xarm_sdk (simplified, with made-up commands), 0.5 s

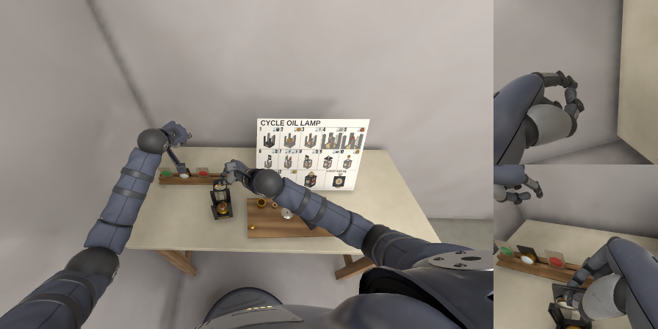R 502 -16 168, 14 64 -75, 98 -21 0, 0, tips 15 40 124, 17 54 125, 6 45 63, -10 43 55, -22 42 50. L 689 137 202, 52 42 -75, -64 77 0, 0, tips 32 -78 95, 29 -110 121, 5 -40 64, -10 -38 59, -22 -37 55. Camera 124 -17 708, 61 -14 -78, -22 -97 0
right.set_servo_cartesian([502.3, -15.9, 168.2, -180.0, -41.1, 77.7])
right.set_gripper_position(0)
right.move_thumb(14.9, 40.3, 123.9)
right.move_index(16.8, 54.2, 125.2)
right.move_middle(6.5, 44.7, 63.4)
right.move_ring(-10.0, 43.2, 55.4)
right.move_little(-22.0, 41.7, 50.4)
left.set_servo_cartesian([688.6, 136.9, 201.6, -179.9, 41.8, -140.5])
left.set_gripper_position(0)
left.move_thumb(32.4, -78.2, 94.6)
left.move_index(29.0, -109.7, 121.1)
left.move_middle(5.2, -40.0, 64.3)
left.move_ring(-10.0, -38.0, 58.9)
left.move_little(-21.9, -37.5, 54.7)

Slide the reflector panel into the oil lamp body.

right.set_servo_cartesian([502.9, -11.5, 163.3, -181.0, -37.9, 78.3])
right.set_gripper_position(1)
right.move_thumb(17.7, 50.4, 120.8)
right.move_index(18.1, 43.9, 121.2)
right.move_middle(6.5, 44.6, 63.2)
right.move_ring(-10.2, 43.5, 55.3)
right.move_little(-21.6, 41.7, 50.3)
left.set_servo_cartesian([688.7, 137.0, 201.6, -179.9, 41.8, -140.5])
left.move_thumb(32.8, -78.2, 94.3)
left.move_middle(5.1, -40.1, 64.7)
left.move_ring(-10.1, -37.4, 59.0)
left.move_little(-22.1, -36.9, 54.7)
